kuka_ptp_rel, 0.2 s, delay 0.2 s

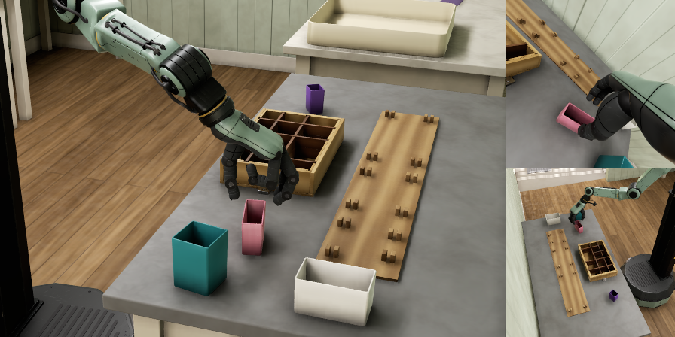R joints 38 26 59 29 -61 -54, 634 -299 101, -1 0 -100, 99 13 -1, 61, tips 19 17 149, 31 96 150, 8 96 150, -14 48 80. Torso joints 835. Base. Camera 879 -1556 748, -18 89 -42, 98 21 2

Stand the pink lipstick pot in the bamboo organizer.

PTP_REL {A1 -0.04, A2 0.05, A3 -0.15, A4 -0.01, A5 0.12, A6 -0.02}
GRIP(60.6)
